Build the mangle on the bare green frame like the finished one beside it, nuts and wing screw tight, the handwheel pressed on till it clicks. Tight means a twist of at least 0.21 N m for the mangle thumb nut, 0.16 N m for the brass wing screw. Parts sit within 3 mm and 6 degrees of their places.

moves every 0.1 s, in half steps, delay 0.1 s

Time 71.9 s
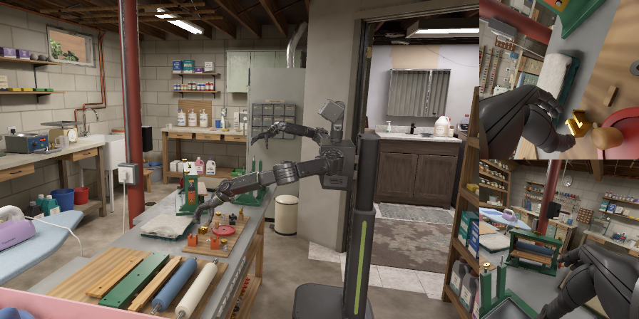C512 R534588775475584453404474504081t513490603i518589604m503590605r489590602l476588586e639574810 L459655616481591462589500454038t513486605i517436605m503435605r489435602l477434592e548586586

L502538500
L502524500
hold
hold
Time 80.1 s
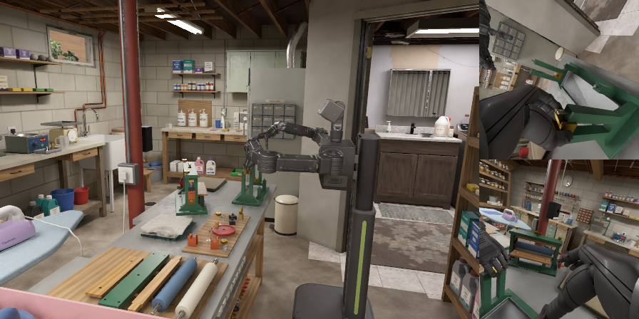C512 R534588775475584453404474504081t513490603i518589604m503590605r489590602l476588586e639574810 L515618725465593509467497406024t513479604i518442605m504442605r489443602l477445592e533582627

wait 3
L500498496
hold
hold
L502504496506500515500e502492486
L505508494511502531500t500479493
L507510493514502542500
L509512495515502546500
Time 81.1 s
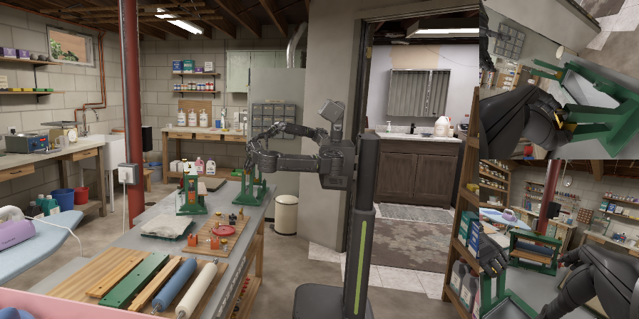C512 R534588775475584453404474504081t513490603i518589604m503590605r489590602l476588586e639574810 L514619725459591511467497406024t513479604i518442605m504442605r489443602l476445592e534582625

L507514495517502546500
L507516495517502546500
L507516495517502548500
L506516497517502548500
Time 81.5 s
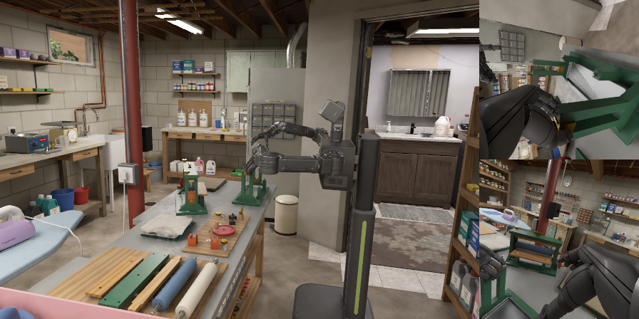C512 R534588775475584453404474504081t513490603i518589604m503590605r489590602l476588586e638574810 L515620725438576519467497406024t513478604i518442605m504442605r489443602l476445592e534584621

L506516497517502548500t499480494i499513496r501505498
L506516497517502546500
L504524496514502542500
L504534496510502533500
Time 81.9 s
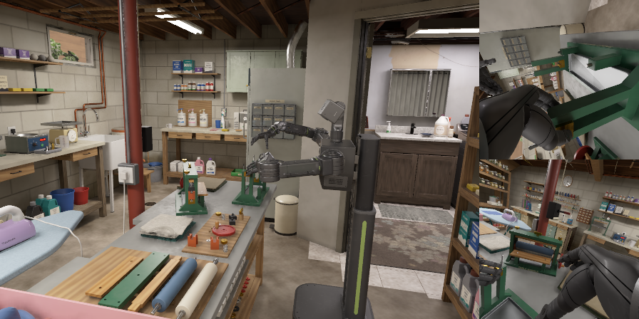C512 R534588775475584453404474504081t513490603i518589604m503590605r489590602l476588586e638574810 L515622725421555526467497406023t512478604i518442605m504444605r489445602l476445592e535593618

L502550496508502523500
L502562496t502480494r500501500
L500570498
L500574498
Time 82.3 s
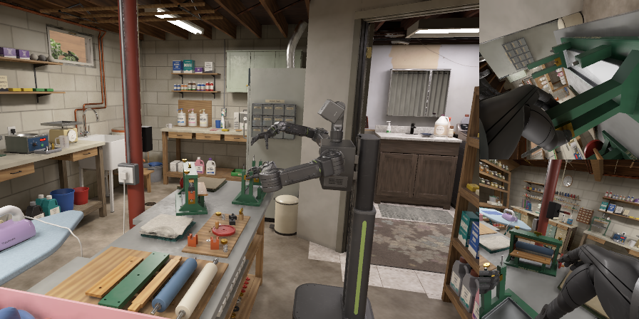C512 R534588775475584453404474504081t513490603i518589604m503590605r489590602l476588586e638574810 L515629725414541529467497406023t512478604i517441605m504444605r490448601l476445592e537603616

L502574498
L502574498
L502572498
L502566498
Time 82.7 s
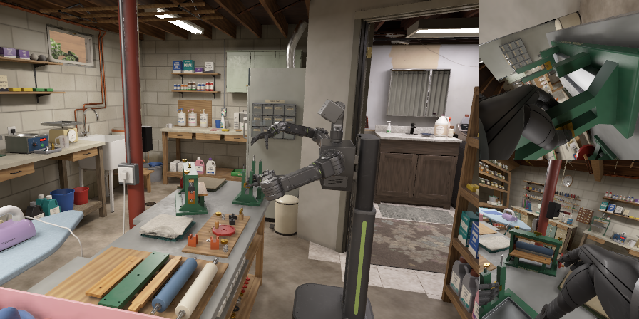C512 R534588775475584453404474504081t513490603i518589604m503590605r489590602l476588586e638574810 L515641725414541530466497406023t512478604i518441605m504444605r490447601l476445592e540612616

L502552498
L502536498
L502520498
hold
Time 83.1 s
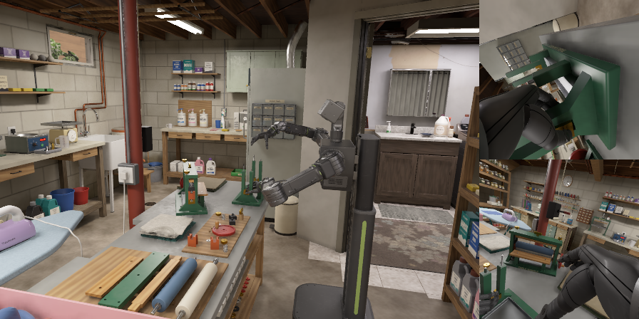C512 R534588775475584453404474504081t513490603i518589604m503590605r489590602l476588586e639574810 L515650725414541530466497406023t512478604i518441605m504444605r490447601l477445592e543619616

hold
hold
L500500498500500500500
Lt504481494i500514496m500504498
hold
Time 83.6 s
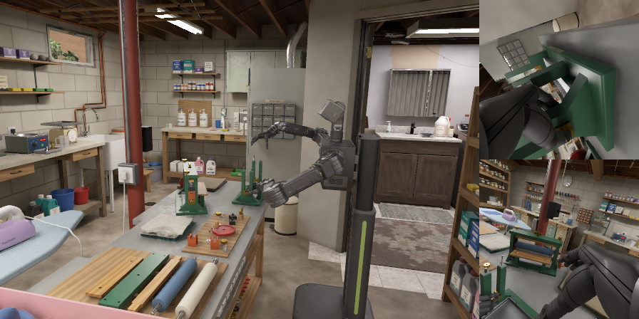C512 R534588775475584453404474504081t513490603i518589604m503590605r489590602l476588586e638574810 L515651725413540530466498406023t511477604i517441605m504443605r490447601l477445592e543620616

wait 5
Li500513497
Lt501491498i500506499m500502499
Lt500501500i500499500m500499500
Lr500499500l500499500
Lt500502500i500499500m500498500r500498500l500498500
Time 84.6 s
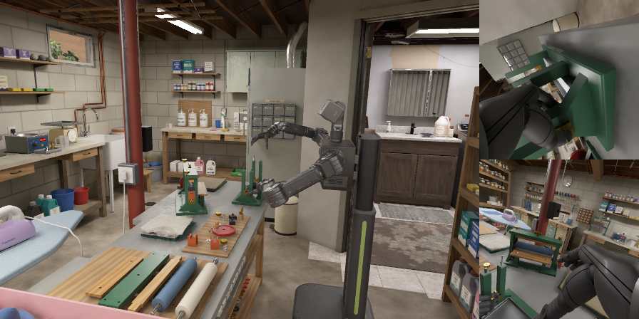C512 R534588775475584453404474504081t513490603i518589604m503590605r489590602l476588586e638574810 L515651725413540530466498406025t512479604i517440605m503443605r490447601l477445592e543620616

L502498498t500502500i500498500m500497500r500497500l500497500
Lt500503500i500497500m500496500r500496500l500496500
Lt500506500i500494500m500493500r500491501l500490500
Li500497500m500495500r500492501
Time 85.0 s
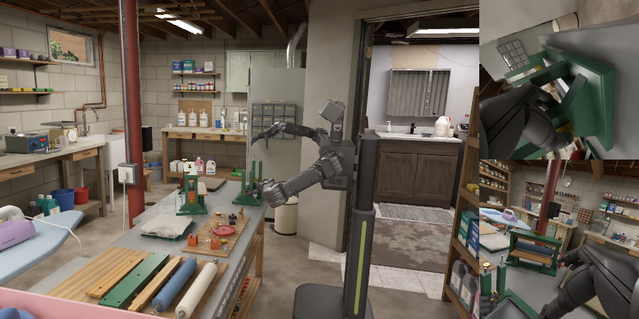C512 R534588775475584453404474504081t513490603i518589604m503590605r489590602l476588586e638574810 L515651725413540530466497406031t512482604i517437605m503439605r490443601l476441592e543620616

Lt501504500i501500500r500494501
L500498498i500501500r500497500
Li500501500
hold
hold
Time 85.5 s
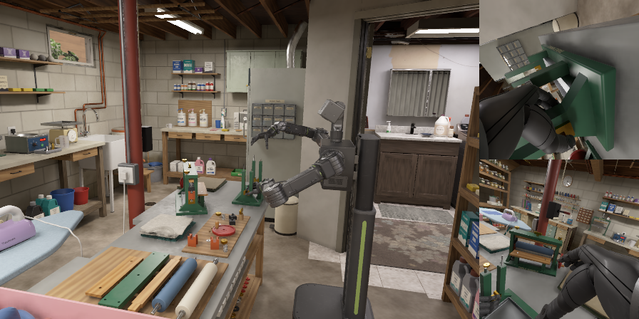C512 R534588775475584453404474504081t513490603i518589604m503590605r489590602l476588586e639574810 L515651725413540530466497406039t513486604i517435605m503435605r490435602l476434592e543619616

L502486498
L502472498
L502450498
L502428498
L500406498
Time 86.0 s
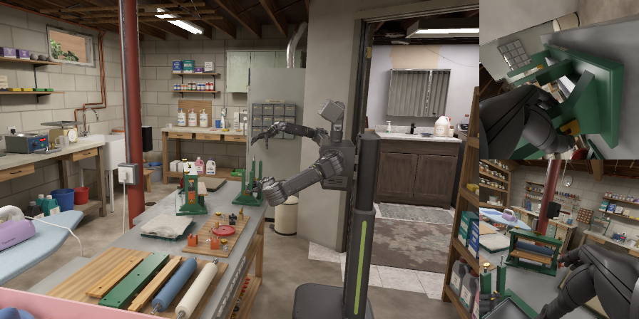C512 R534588775475584453404474504081t513490603i518589604m503590605r489590602l476588586e639574810 L515647725413540530466497406039t513486604i517435605m503435605r490435602l476434592e542617616

L500390498
L500380496
L502376496e475408503
L502378498e479410504
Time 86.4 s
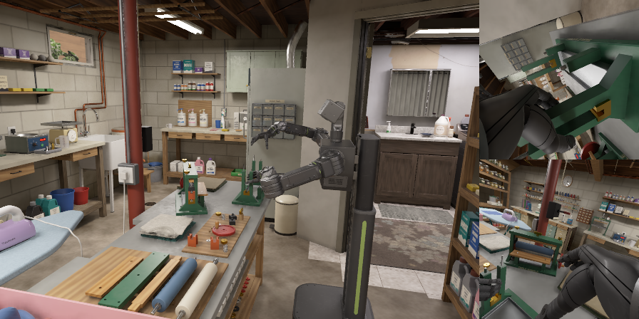C512 R534588775475584453404474504081t513490603i518589604m503590605r489590602l476588586e639574810 L515631725413540530466497406039t513486604i517435605m503435605r490435602l476434592e538607616

L502384498
L502398498
L504408498
L504412498500500500500
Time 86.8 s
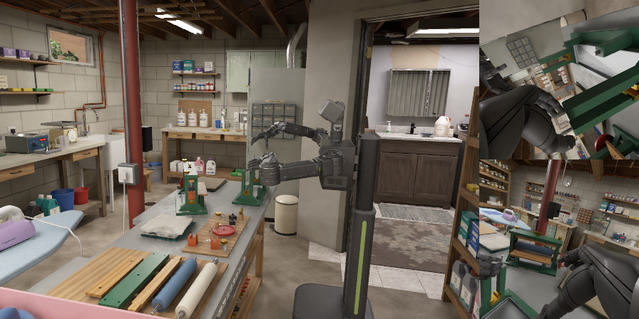C512 R534588775475584453404474504081t513490603i518589604m503590605r489590602l476588586e639575810 L515613725413540530467497406039t513486604i517435605m503435605r490435602l476434592e535593616

L502414498
L500422496
L500436496
L500458496
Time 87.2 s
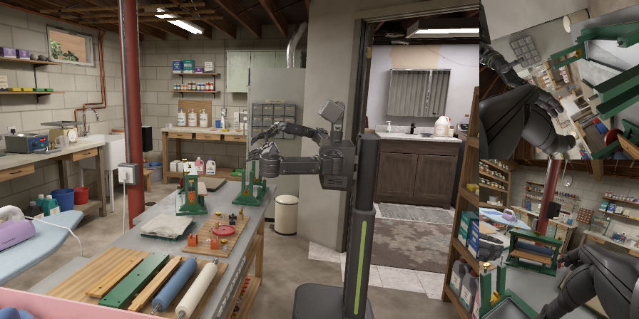C512 R534588775475584453404474504081t513490603i518589604m503590605r489590602l476588586e639575810 L515599725413541529467497406039t513486604i517435605m503435605r490435602l476434592e535584617

hold
hold
L502496498
hold
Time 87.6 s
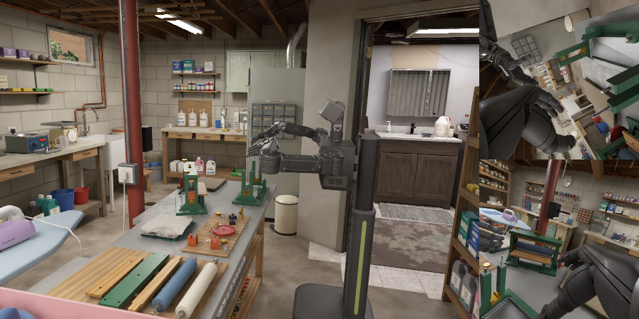C512 R534588775475584453404474504081t513490603i518589604m503590605r489590602l476588586e638575810 L515594725413541529467497406039t513486604i517435605m503435605r490435602l476434592e535581617

hold
B501503500
B505512500
B510524499
B515537499
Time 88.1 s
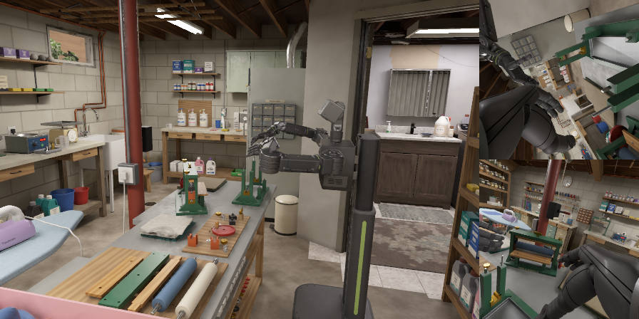C512 R533588774475584452404474505081t513490603i518589604m503590605r489590602l476588586e637574808 L515594724413540529467496406039t513486604i517435605m503435605r490435602l476434592e534581615

B519546499
B522553499
B523556499
B523556499
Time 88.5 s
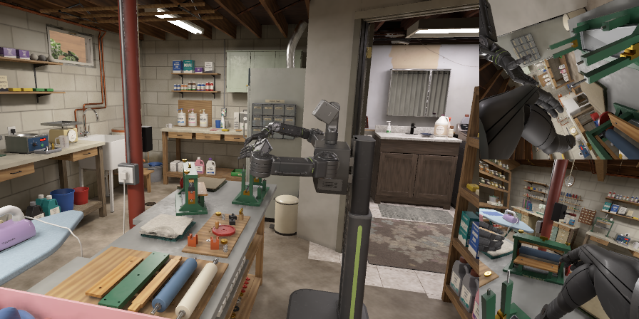C512 R520588756475585453404474505081t513490603i518589604m503590605r489590602l476588586e625574792 L502594706414541530466497406039t513486604i517435605m503435605r490435602l476434592e521581598

B521552499
B519546499
B515537499
B511526499
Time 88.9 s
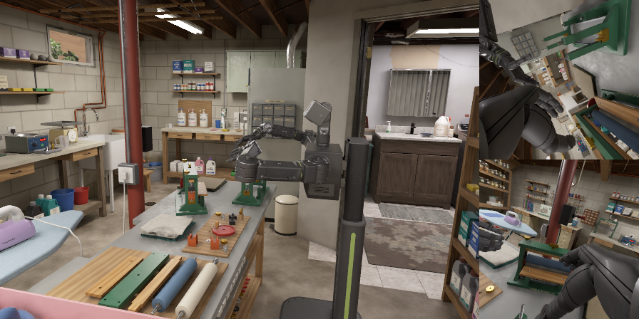C512 R506588736475585453404474505081t513490603i518589604m503590605r489590602l476588586e612575772 L487594687414541530466497406039t513486604i517435605m503435605r490435602l476434592e506581579

B506513499
hold
hold
hold
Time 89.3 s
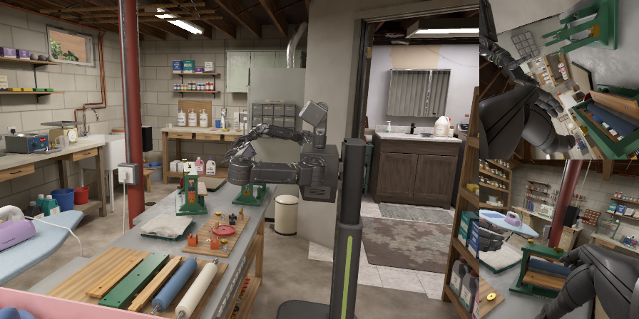C512 R501587730475585453404474505081t513490603i518589604m503590605r489590602l476588586e607575765 L482594681414541530466497406039t513486604i517435605m503435605r490435602l476434592e501581573

hold
hold
L499500494
hold
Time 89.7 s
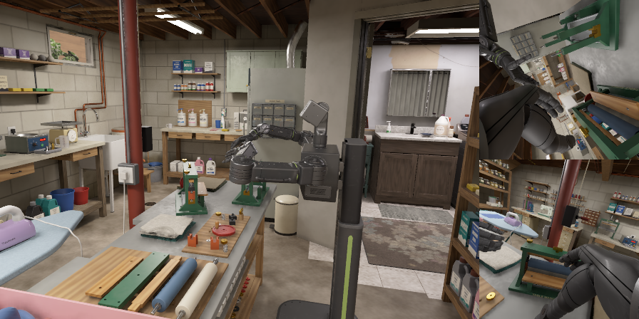C512 R502588731475584453404474505081t513490603i518589604m503590605r489590602l476588586e607574766 L483594681414541530466497406039t513486604i517435605m503435605r490435602l476434592e502581573

hold
hold
hold
L501500492i500499500m500499501r500499500l500499500
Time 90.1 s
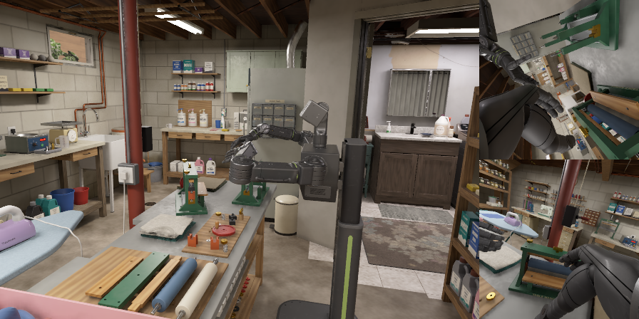C512 R502588731475584453404474505081t513490603i518589604m503590605r489590602l476588586e607575766 L483594682414541530466497406039t513486604i517435605m503435605r490435602l476434592e502581573

L499506468503492494500t500506500i500494500m500494501r500493500l501493500
L497514435505486489500t500512500i500488500m500488500r500488500l501490500
L493524399510476483500
L492530372513472477500
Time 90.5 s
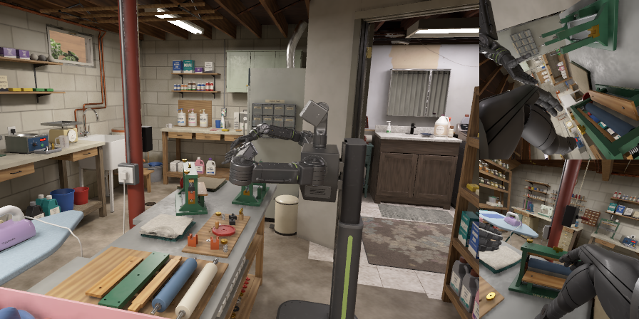C512 R502588731475584453404474505081t513490603i518589604m503590605r489590602l476588586e607575766 L483595678414542528469499405049t513491605i517429606m503429606r490429602l477427592e502582570

L489532356515468475500l500497499
L488534348515464473500
L489534346515464473500e576516371
Re498498500 L489534344515462473500
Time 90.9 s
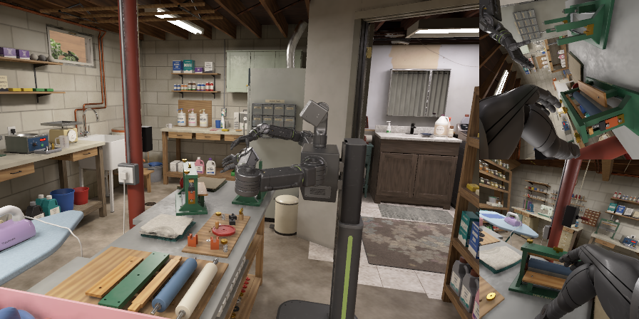C512 R502588731475584453404474505081t513490603i518589604m503590605r489590602l476588586e607575766 L481600656416552518485509402062t513498604i517423605m503423605r490423602l477422591e509587552

L487534342515464471500
L487534342513464471500
L487532342513464471500
L487530342513462471500
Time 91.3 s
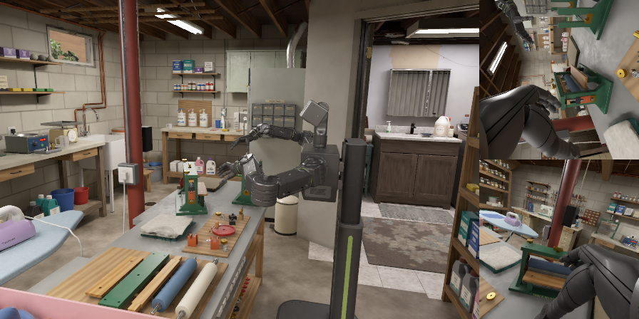C512 R502588731475584453404474505081t513490603i518589604m503590605r489590602l476588586e607575766 L479606631423563506507518402063t513498604i517423605m503423605r490423602l477421590e524589531

L487530342515462471500
L485530343515462473500
L485530343515464473500
L485532343513464473500
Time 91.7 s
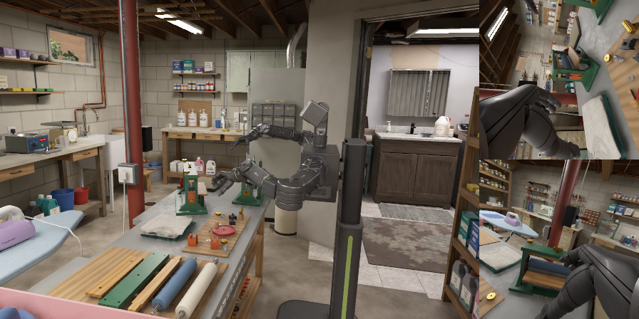C512 R502587731475584453404474505081t513490603i518589604m503590605r489590602l476588586e607574766 L477611608432573498527523406063t513498604i517423605m503423605r490423602l477421590e545587518

L485532341515464473500
L485532341515462473500e587484479
L485532341515462473500e572488488
L487534344515464473500e559490492
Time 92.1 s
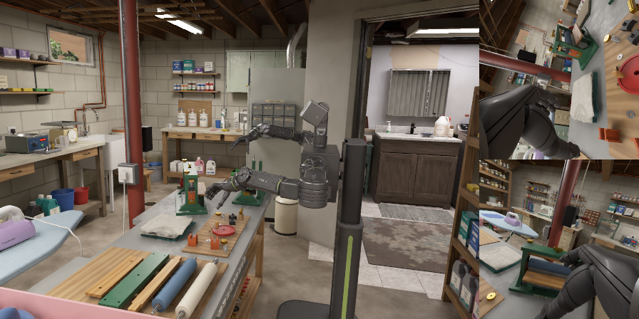C512 R502588731475584453404474505081t513490603i518589604m503590605r489590602l476588586e607574766 L474618580447584492551524418063t513498604i517423605m503423605r490423602l477421590e562583512

L487538344513464471500e545490495
L487540344513464473500e530494497
L487540344513464473500e520496498
L487544346515464473500e508502499
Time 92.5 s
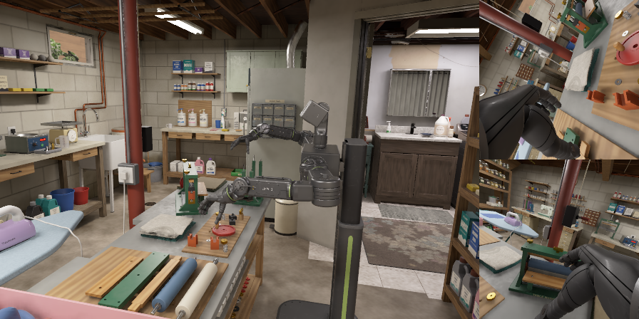C512 R502588731475584453404474505081t513490603i518589604m503590605r489590602l476588586e607574766 L472624554462592490570521432063t513498604i517423605m503423605r490423602l477421590e570581511

L489548346515464473500
L489550346513464473500
L488554348513466475500
L488558352513466475500
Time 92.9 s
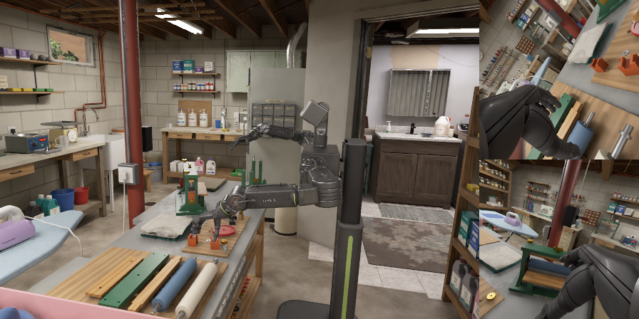C512 R502588731475584453404474505081t513490603i518589604m503590605r489590602l476588586e607574766 L470632529479597492585515449063t513498604i517423605m503423605r490423602l477421590e571582511

L489560360513468475500
L490560372511470477500
L492552392508474481500
L495542417505480487500
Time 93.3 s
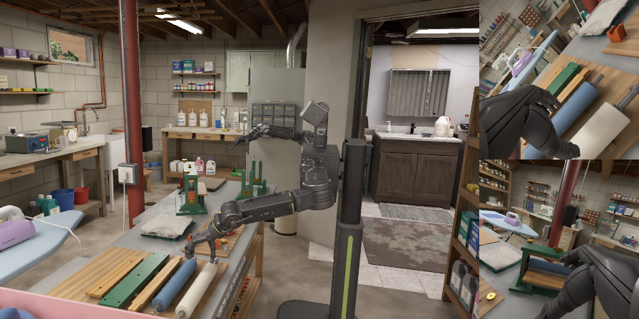C512 R502587731475584453404474505081t513490603i518589604m503590605r489590602l476588586e607574766 L468641509492600497593507464063t513498604i517423605m503423605r490423602l477421590e563584512

L497526449503488492500
L499512476500494496500
hold
hold
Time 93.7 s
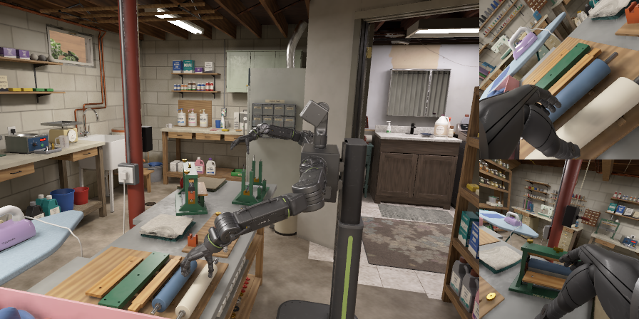C512 R502588731475585453404474505081t513490603i518589604m503590605r489590602l476588586e607574766 L467647495499600501597501474063t513498604i517423605m503423605r490423602l477421590e556586513

hold
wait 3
L504500502
hold
hold
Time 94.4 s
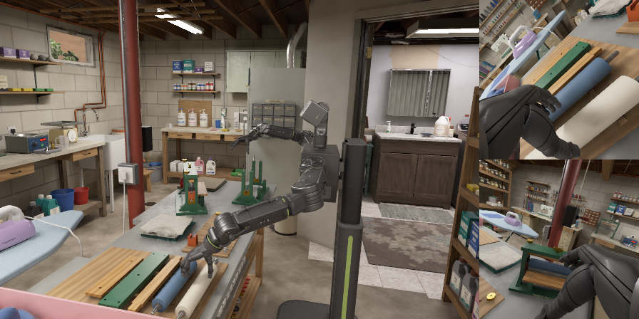C512 R502588731475585453404474505081t513490603i518589604m503590605r489590602l476588586e607574766 L467647495500600500597500474063t513498604i517423605m503423605r490423602l477421590e556586514

L502498502
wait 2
L502518504
L501536506
L501552506
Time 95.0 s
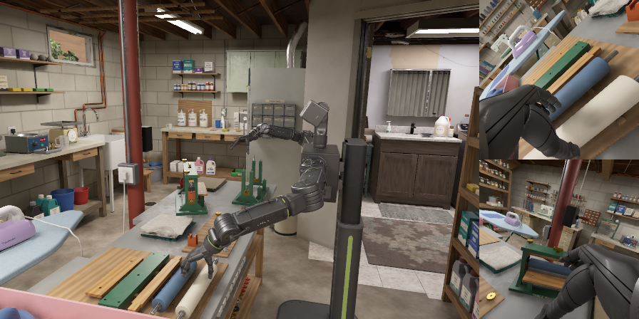C512 R502587731475585453404474505081t513490603i518589604m503590605r489590602l476588586e607574766 L467649496500600500597500474063t513498604i517423605m503423605r490423602l477421590e556586514

L502554504
L502548502
L502538502
L502524500
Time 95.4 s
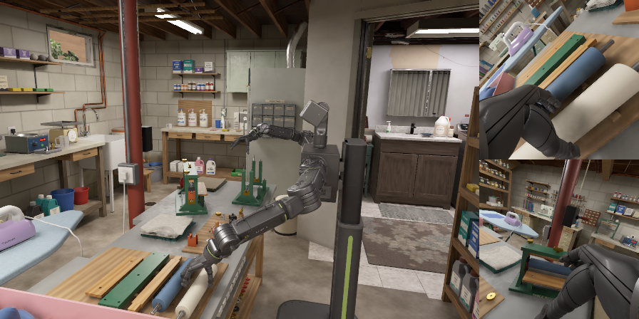C512 R502588731475585453404474505081t513490603i518589604m503590605r489590602l476588586e607574766 L467658496500600500597500474063t513498604i517423605m503423605r490423602l477421590e553588514

hold
hold
hold
hold
Lt500496500i500503500m500503500r500503500l500502501
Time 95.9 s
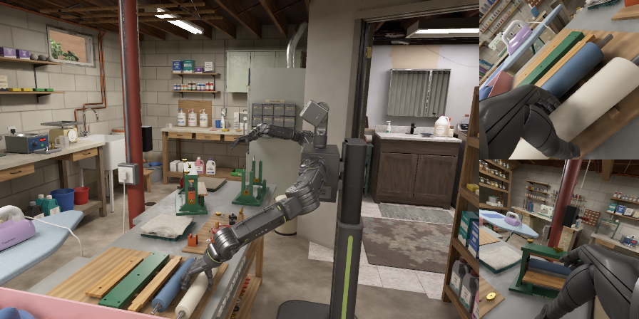C512 R502587731475585453404474505081t513490603i518589604m503590605r489590602l476588586e607574766 L467660496500600500597500474063t513498604i517423605m503423605r490423602l477421590e552589515

Lt500494500i500505500m500505500r500506500l500503501
Lm500505500l500504501
Lt500495500i500505500m500505500r500505500l500505501
Lt500495500i500505500m500505500r500505500l500506500
Lt500495500i500505500m500505500r500505500l500505500
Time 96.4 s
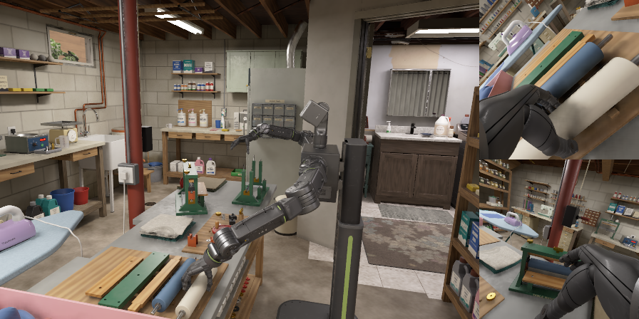C512 R502588731475585453404474505081t513490603i518589604m503590605r489590602l476588586e607574766 L467660496500600500597500474051t513493604i517429605m503428605r490429602l477426592e552589515

Lt500495500i500505500m500505500r500505500l500504500
Lt500501500i500505500m500505500r500505500l500505500
Lt500493500i500503500m500501500r500501500
Lt501477496i500509498m500504499r500502500
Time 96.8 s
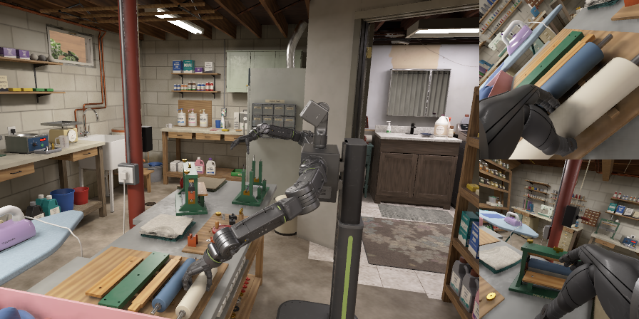C512 R502588731475585453404474505081t513490603i518589604m503590605r489590602l476588586e607574766 L467660496500600500597500474045t513491605i517434605m503433605r490434602l477433592e552589515

Lt503463490i500515497m500506498r500503500
L502498500500498500500t503462488i500518496m500509498r500505499
L502496502t503462487i499521495m501512497l500502500
L502488502
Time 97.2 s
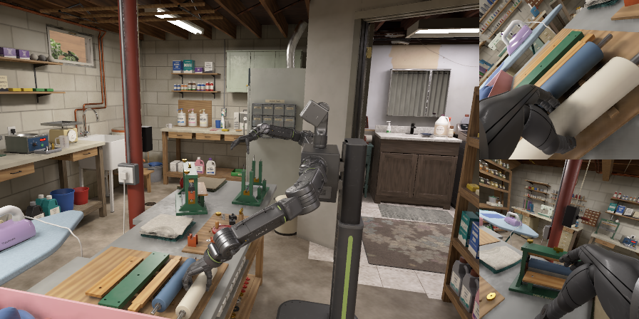C512 R502587731475585453404474505081t513490603i518589604m503590605r489590602l476588586e607574766 L467660496500600500597500474042t513488604i518434605m503433605r489433602l477435592e552589515

L502476502
L502458500l500502500
L502442500
L502434502
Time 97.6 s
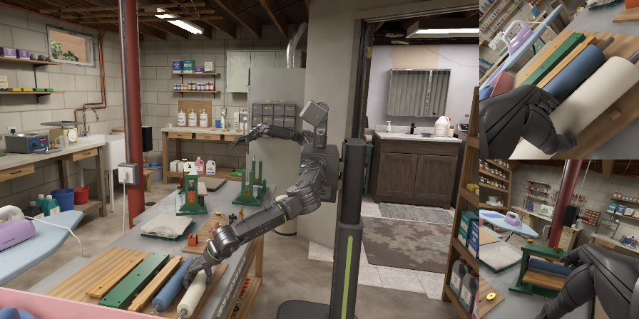C512 R502588730475585453404474505081t513490603i518589604m503590605r489590602l476588586e607574766 L467657496500600500597500475041t514488605i517434605m503434605r489434602l477436592e553588514

L504430502
L504448502
L502466500
hold
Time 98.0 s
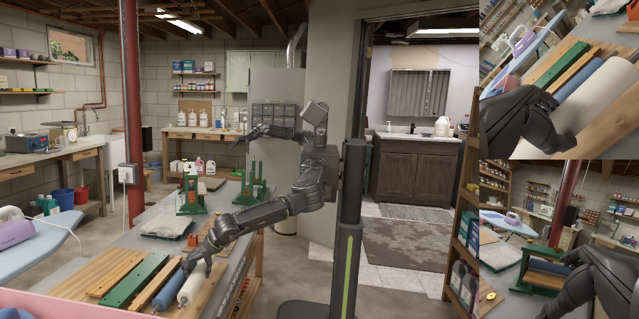C512 R502587731475585453404474505081t513490603i518589604m503590605r489590602l476588586e607574766 L467648496500600500597500475041t514488605i517434605m503434605r489434602l477437592e556586513

hold
hold
Lt500463487r501505499l500502500
L504480502
L504460502
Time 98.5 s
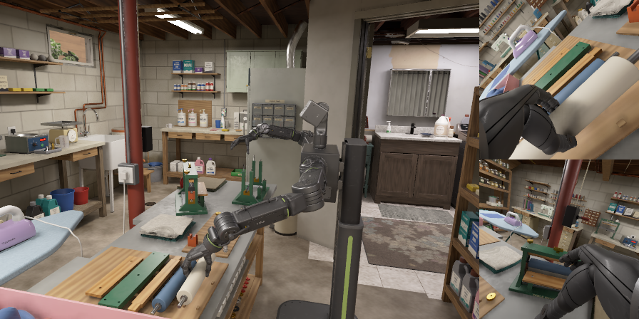C512 R502587731475585453404474505081t513490603i518589604m503590605r489590602l476588586e607574766 L467647496500600500597500475041t514488605i517434605m503434605r490434602l477437592e556586513

L504442502
L504438502
L504446502
hold
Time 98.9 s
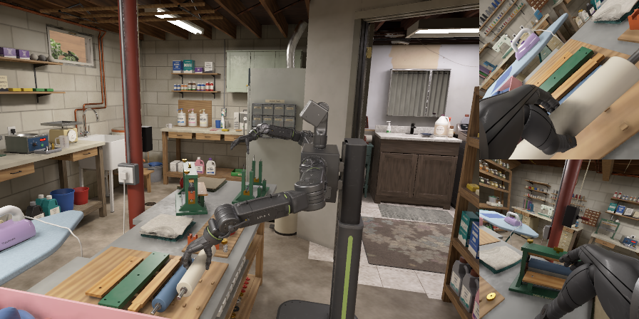C512 R502587731475585453404474505081t513490603i518589604m503590605r489590602l476588586e607574766 L467640496500600500597500475041t514488605i517434605m503434605r490434602l477437592e558585513

hold
hold
L502492502
hold
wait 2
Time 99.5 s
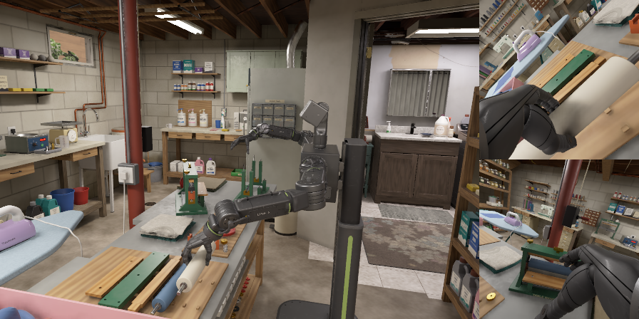C512 R502587731475585453404474505081t513490603i518589604m503590605r489590602l476588586e607574766 L467637496500600500597500475041t514488605i517434605m503434605r490434602l477437592e558585513

L504492502t499463487i501521495l501502500
hold
hold
hold
B499494497
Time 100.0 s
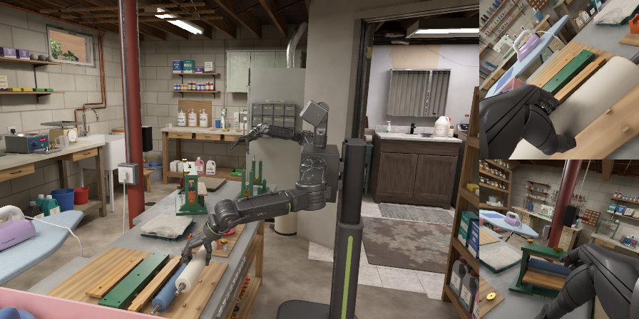C512 R502587731475585453404474505081t513490603i518589604m503590605r489590602l476588586e607574766 L467637496500600500597500475042t513488605i518434605m504434605r490434602l477436592e558585513

B496484492
B493473486
B490463481
B487454477
